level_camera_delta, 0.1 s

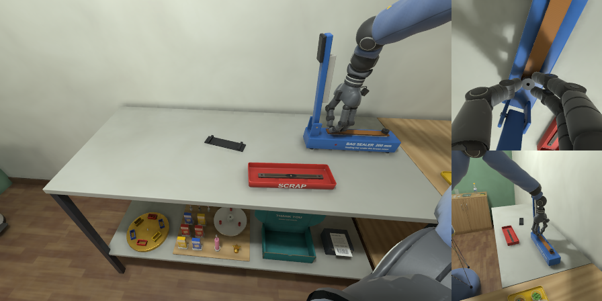R 439 490 726, -5 100 2, 21 3 -98, 16, tips 0 -20 176, 15 18 178, -15 18 178. Camera 591, 0 65 76, 100 0 0

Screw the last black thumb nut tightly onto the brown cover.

R502500499497553500485t500508497i500495498m500494498
